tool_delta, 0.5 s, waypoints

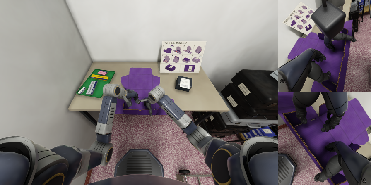R 67 623 329, 11 95 -31, -30 33 90, 96, tips 16 -10 123, 21 105 124, 4 104 126, -13 107 122, -29 105 102. L -52 573 357, -4 100 -3, -72 -5 -69, 49, tips 16 -21 124, 21 -83 126, 4 -87 125, -12 -92 121, -27 -89 109. Base. Head 0 52. Camera 1459, 0 79 62, 100 0 0

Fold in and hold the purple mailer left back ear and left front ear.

R500499514507500500500t501502501i500500500m499507500r500499500l500500500 L439507466495505462521t499516500i500494499m500498500r500502501l499498499 B500500500 E500500
